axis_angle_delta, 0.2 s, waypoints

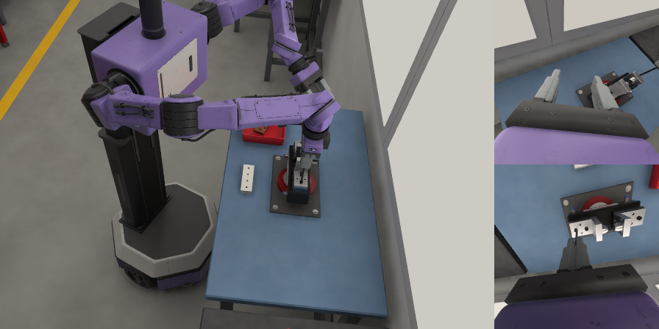R 582 -43 1070, -1 0 -100, -39 92 1, 4. L 532 204 1085, 80 -18 -58, -21 -98 0, 60. Base. Camera 761 -841 1980, -26 59 -76, 87 48 7

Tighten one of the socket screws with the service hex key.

right position: 0.2 -0.1 0.0; rotation: 0.00 0.00 1.00 38.0; gripper: 0.0
left position: 0.0 0.0 0.0
